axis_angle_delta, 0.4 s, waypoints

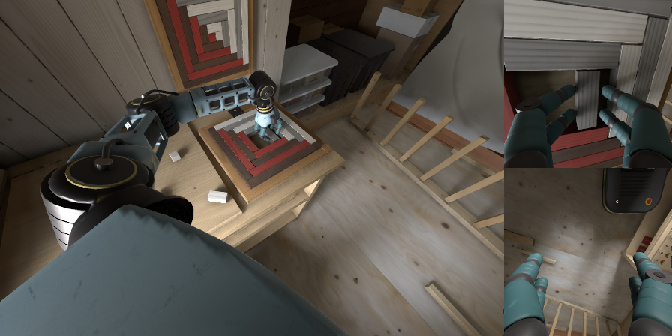R 309 -351 210, 0 0 -100, 0 100 0, 112, tips 19 -66 131, 19 66 131, -19 66 131, -19 -66 131. L 570 313 45, 23 -7 -97, 93 -29 24, 32, tips 18 25 131, 19 -23 131, -19 -24 131, -19 24 131. Base. Head 38 55. Camera 109 45 552, 45 35 -82, 61 -79 0

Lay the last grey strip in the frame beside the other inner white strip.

right position: 0.1 0.0 0.0; thumb: 0.0 0.0 0.0; index: 0.0 0.0 0.0; middle: 0.0 0.0 0.0; ring: 0.0 0.0 0.0
left position: 2.4 -0.9 0.3; rotation: -0.40 -0.92 -0.01 5.1; gripper: 3.5; thumb: 0.0 0.0 0.0; index: 0.0 -0.2 0.0; middle: 0.0 -0.1 0.0; ring: 0.0 0.0 0.0
head: -0.1 0.0
